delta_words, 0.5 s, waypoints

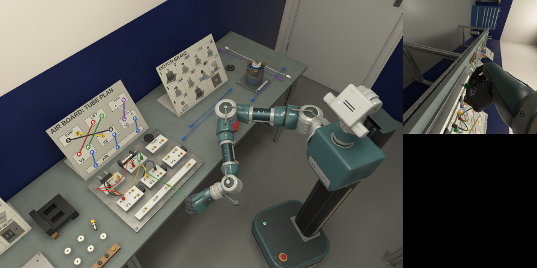R -58 1190 563, -71 58 40, -48 2 -88, 2, tips 18 34 107, 20 56 109, 6 45 63, -10 42 56, -22 41 51. Base. Camera 2100, 0 79 62, 100 0 0

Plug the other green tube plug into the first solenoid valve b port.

R left 101 up 56 away 27 tipnear 1 ccw 5 close 2t502516491i502484489m500500500r499501499l501499501 B500500500
